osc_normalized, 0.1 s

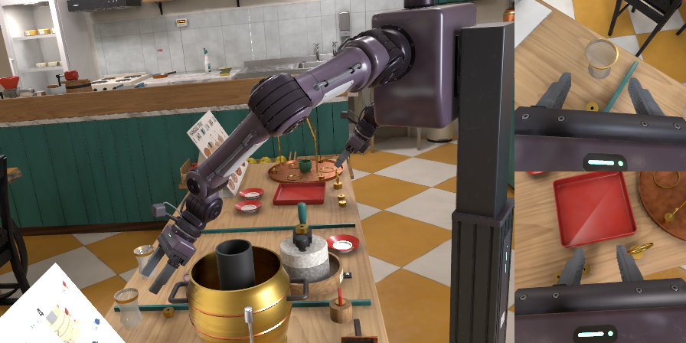R 424 -248 129, 59 22 -78, 34 -94 -1, 44. L 449 616 102, 35 61 -71, 87 -50 0, 80. Base. Camera -385 1242 651, 59 -75 -30, -80 -59 -10

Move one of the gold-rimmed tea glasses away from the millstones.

[-0.085, 0.090, -0.073, -0.003, -0.006, -0.018, 0.19, 0.001, 0.002, -0.002, 0.000, 0.000, 0.000, -0.45, 0.000, 0.000, 0.000]
